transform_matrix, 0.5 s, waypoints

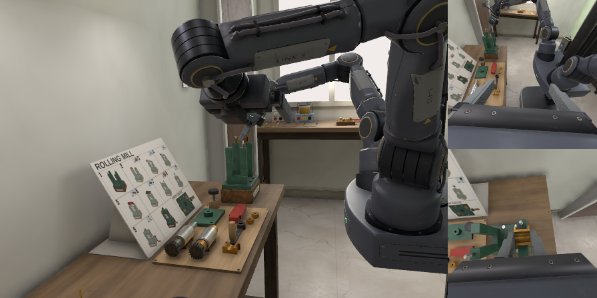R 556 -375 227, 51 0 -86, -1 -100 0, 30. L 358 349 389, -15 -87 -47, -99 16 2, 110. Base. Camera 232 996 459, 28 -94 -19, -96 -27 -5
right matrix: 0.861 -0.007 0.508 0.556 -0.007 -1.000 -0.002 -0.375 0.508 -0.002 -0.861 0.227; gripper: 0.030
left matrix: -0.057 -0.987 -0.153 0.358 -0.467 0.162 -0.870 0.349 0.883 0.022 -0.470 0.389; gripper: 0.110
base: 0.000 0.000 0.000

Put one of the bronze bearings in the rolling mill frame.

right matrix: 0.800 -0.007 0.600 0.556 -0.003 -1.000 -0.008 -0.376 0.600 0.005 -0.800 0.194; gripper: 0.029
left matrix: -0.058 -0.987 -0.153 0.358 -0.466 0.162 -0.870 0.349 0.883 0.021 -0.469 0.389
